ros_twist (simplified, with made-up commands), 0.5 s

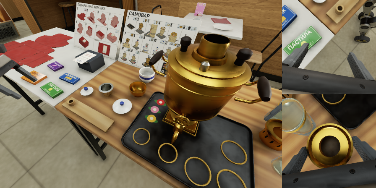R 312 -481 67, -25 44 -86, 87 49 0, 103. L 487 469 101, 0 -49 -87, -100 -1 0, 92. Base. Head 0 46. Camera 120 0 440, 69 0 -72, 0 -100 0

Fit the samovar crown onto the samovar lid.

right_twist: {linear: {x: 0.013, y: 0.017, z: 0.122}, angular: {x: 0.00, y: 0.00, z: -0.02}}
right_gripper: {position: 0.089}
left_twist: {linear: {x: 0.000, y: 0.000, z: 0.000}, angular: {x: 0.00, y: 0.00, z: 0.00}}
left_gripper: {position: 0.092}
cmd_vel: {linear: {x: 0.000, y: 0.000}, angular: {z: 0.000}}
head: {pan: 0.00, tilt: 0.00}
